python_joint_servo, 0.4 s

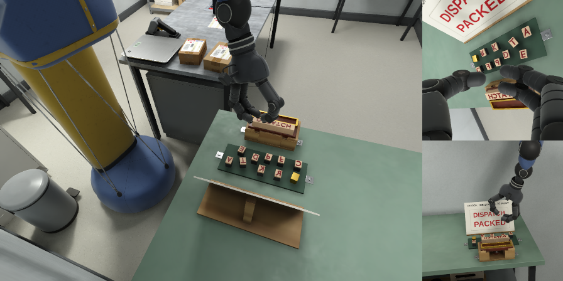R joints 111 6 -123 100 -66 -10 16, 831 37 156, 42 -15 -89, -87 22 -45, 20, tips 0 -22 159, 15 20 160, -15 20 160. Torso joints 757. Base. Camera 989 -376 589, -40 51 -76, 82 57 -5
arm.servo_j([1.931, 0.106, -2.151, 1.738, -1.158, -0.169, 0.284])
arm.gripper.move(0.020)
arm.move_thumb(0.000, -0.022, 0.159)
arm.move_index(0.015, 0.020, 0.160)
arm.move_middle(-0.015, 0.020, 0.160)
torso.move(0.757)
base.move(0.000, 0.000, 0.000)

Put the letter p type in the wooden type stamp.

arm.servo_j([1.889, 0.097, -2.100, 1.673, -1.247, -0.167, 0.962])
arm.move_thumb(0.000, -0.023, 0.158)
arm.move_index(0.015, 0.021, 0.160)
arm.move_middle(-0.015, 0.021, 0.160)
